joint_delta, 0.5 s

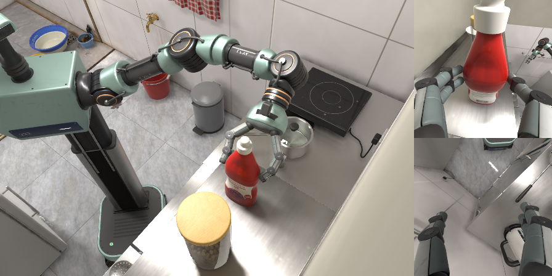R joints 57 0 58 0 -116 -90, 657 -237 1213, 0 0 -100, 0 100 0, 126, tips 0 -75 146, 12 74 147, -12 74 147. L joints -7 118 45 0 83 -162, 513 611 1629, 75 -54 -39, -59 -81 0, 76, tips 0 51 145, 12 -43 147, -12 -43 147. Torso joints 937. Camera 874 531 2272, -57 1 -82, 11 99 -7

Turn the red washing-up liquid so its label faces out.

R501501497501501500500 L691452575301471633530t500512500i500481500m500482500
